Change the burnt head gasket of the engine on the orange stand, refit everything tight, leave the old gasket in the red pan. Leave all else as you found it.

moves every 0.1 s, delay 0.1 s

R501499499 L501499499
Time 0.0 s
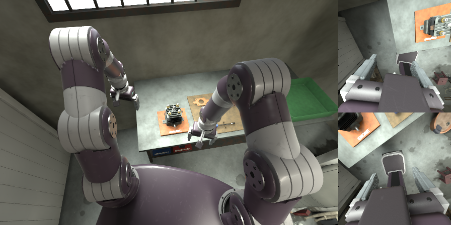C558 R539682325500600500598500479094e544558301 L451664364500600501598500479094e456553320

R500495499
R500489499
R501484498
R501483498
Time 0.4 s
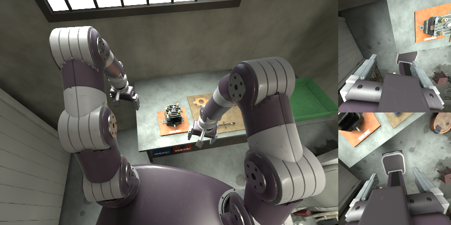C558 R539678325500600500598500479094e545555298 L451664364500600500598500479094e456553320

R501487498
R500494499
L500499499
hold
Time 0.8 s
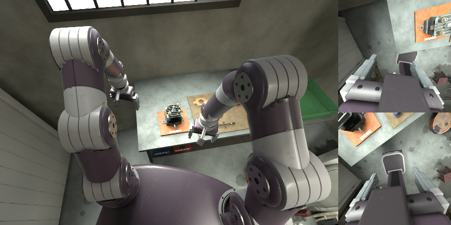C558 R539675325500600500598500479094e545553296 L451664364500600500598500479094e456553320

hold
hold
R501499498
R501499497
hold
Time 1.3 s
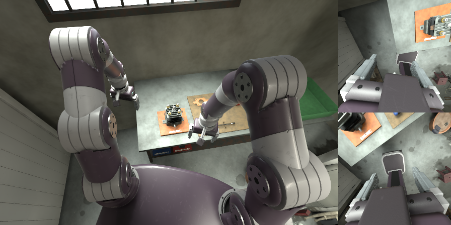C558 R539675325500600500598500479094e545553296 L451664364500600500598500479094e456553320

hold
R501499499
R501502499 L501502499
R501509499e500510501 L501509499e500510501
R501516499e500518500 L501516499e500518500
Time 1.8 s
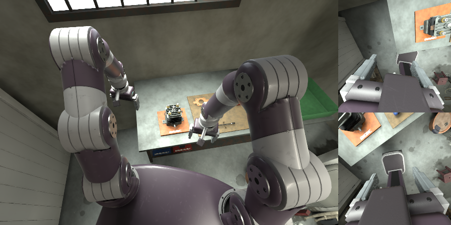C558 R539675325500600500598500479094e545554297 L451665364500600501598500479094e456555320

R500520499e500521499 L500519498e500521499
R500517499e500519498 L500517498e500519499
R500511499e500513499 L501511498e500513499
L501503499
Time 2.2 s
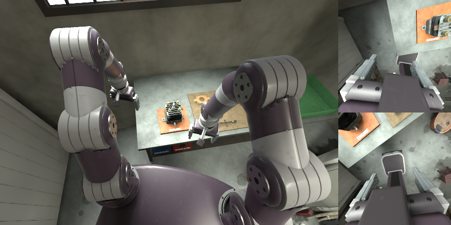C558 R539675324500600500598500479094e545553296 L451664364500600500598500479094e456554319

R501500498
hold
hold
hold
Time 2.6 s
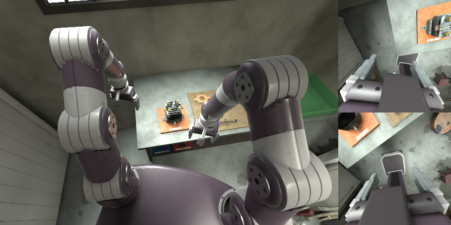C558 R539674324500600500598500479094e545553296 L451664364500600500598500479094e456553320

B502498502
B507492509
B515483519
B523474528
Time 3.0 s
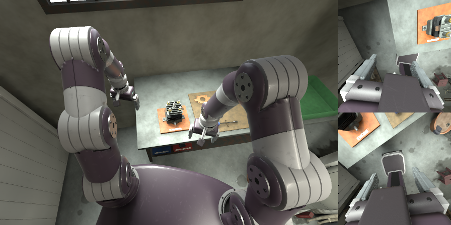C557 R540674325501600500598499479094e547553297 L452664365501600501598500479094e458553321

B531466537
B537460544
B542456549
B544453553
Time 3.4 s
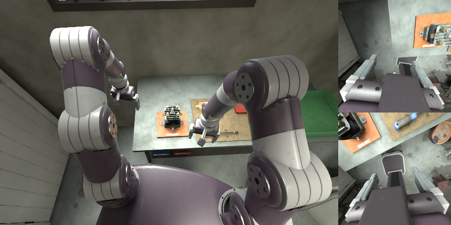C558 R540674325500600500598500479094e545553297 L451664365500600501598500479094e456553320

B544453553
B541456550
B538459546
B533464540
